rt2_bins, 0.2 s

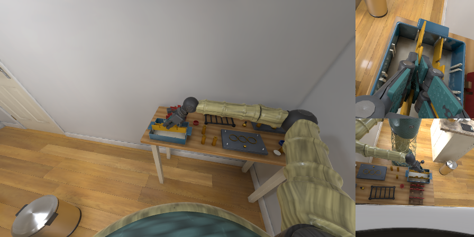R 704 -26 100, 21 59 -78, 94 -34 0, 3. Camera 133 -13 643, 75 -11 -65, -15 -99 0

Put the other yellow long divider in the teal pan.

0 127 127 117 134 125 128 255
